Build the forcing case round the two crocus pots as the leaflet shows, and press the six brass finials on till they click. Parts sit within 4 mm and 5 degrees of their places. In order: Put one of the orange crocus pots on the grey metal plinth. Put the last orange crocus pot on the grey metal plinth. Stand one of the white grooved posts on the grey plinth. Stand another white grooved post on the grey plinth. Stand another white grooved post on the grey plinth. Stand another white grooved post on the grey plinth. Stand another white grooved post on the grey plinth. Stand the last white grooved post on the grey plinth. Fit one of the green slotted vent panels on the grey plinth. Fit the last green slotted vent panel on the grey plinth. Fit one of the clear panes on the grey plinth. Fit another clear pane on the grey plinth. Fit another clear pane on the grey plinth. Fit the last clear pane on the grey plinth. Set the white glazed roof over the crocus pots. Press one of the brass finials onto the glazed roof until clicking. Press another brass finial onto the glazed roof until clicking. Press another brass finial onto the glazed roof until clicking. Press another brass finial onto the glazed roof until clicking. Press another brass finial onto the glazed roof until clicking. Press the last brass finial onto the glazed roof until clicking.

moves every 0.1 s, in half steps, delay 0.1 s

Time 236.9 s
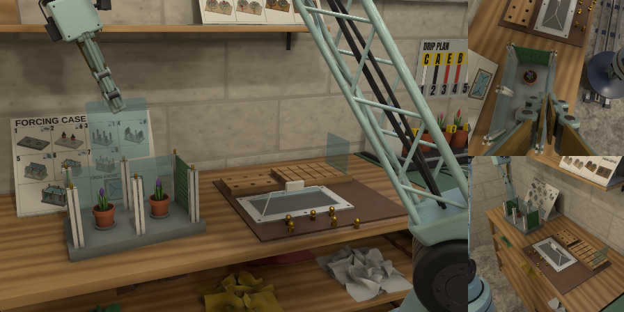C518 R427546477532593516545500411002e508454420

R473538482499502502500
R487532491
R498520499
hold
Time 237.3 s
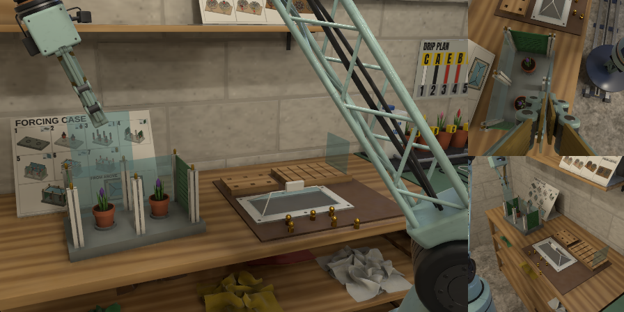C518 R422553473532593516544500410002e505456420

hold
hold
hold
R498504501
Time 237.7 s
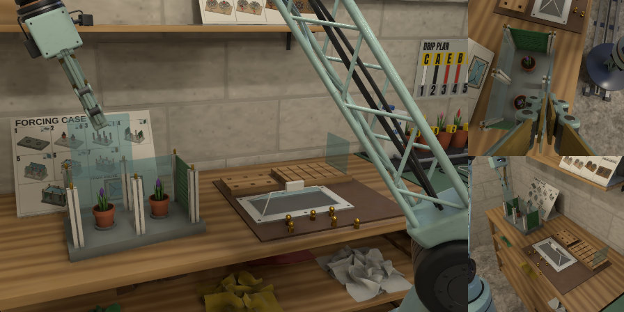C518 R422553473531594515544500410002e505456420

R498508501
R498510501
R500510500
R500510500
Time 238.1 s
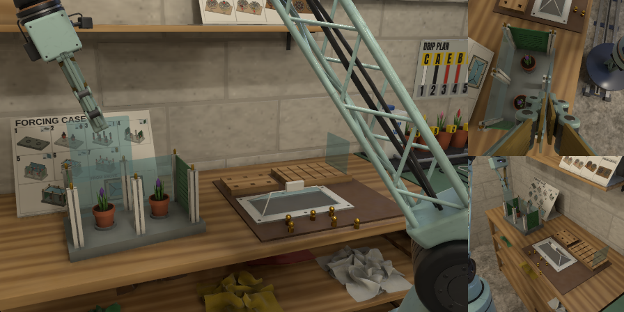C518 R422555473531594515544500410002e505456420

R500510500
R500508500
R500508500
R500508500
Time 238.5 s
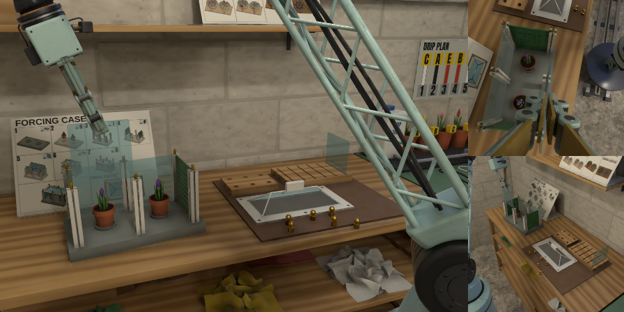C518 R422557473531594515544500410002e505457420

R500510500
R500510500
R500510500
R500510500
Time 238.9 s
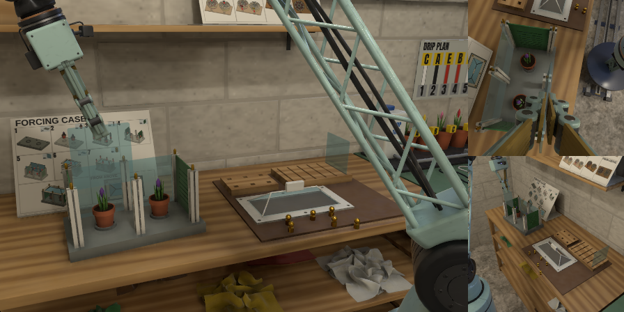C518 R422559473531594515544500410002e504457420

R500510500
R500508500
hold
hold
